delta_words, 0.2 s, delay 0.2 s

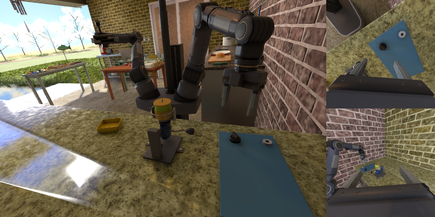R -307 -7 879, 47 9 -88, -88 -4 -48, 110. L 217 240 437, -12 99 -5, 55 2 -83, 78. Base. Camera 385, -5 45 89, 99 11 0

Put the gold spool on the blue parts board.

R right 0 L left 64 up 70 away 8 tipnear 4 cw 4 tipleft 7 B500500500
